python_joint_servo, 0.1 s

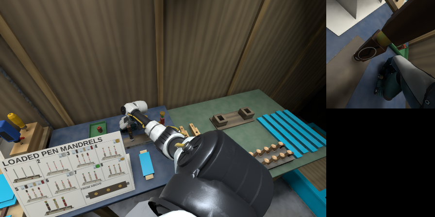R joints 26 27 56 48 -63 -71, 507 -429 799, 4 -20 -98, 70 71 -12, 12, tips 17 27 106, 18 65 107, 6 44 75, -10 40 66, -21 39 60. Torso joints 447. Base. Head -58 45. Camera 35 -74 1552, 38 -60 -71, -85 -53 0
arm.servo_j([0.449, 0.465, 0.979, 0.843, -1.106, -1.237])
arm.gripper.move(0.012)
arm.move_thumb(0.017, 0.027, 0.106)
arm.move_index(0.018, 0.065, 0.107)
arm.move_middle(0.006, 0.044, 0.075)
arm.move_ring(-0.010, 0.040, 0.066)
arm.move_little(-0.021, 0.039, 0.060)
torso.move(0.447)
base.move(0.000, 0.000, 0.000)
head.move(-1.009, 0.782)

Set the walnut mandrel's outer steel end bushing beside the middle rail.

arm.servo_j([0.450, 0.465, 0.976, 0.841, -1.105, -1.237])
arm.gripper.move(0.006)
arm.move_thumb(0.017, 0.032, 0.106)
arm.move_index(0.018, 0.061, 0.108)
arm.move_little(-0.021, 0.039, 0.059)
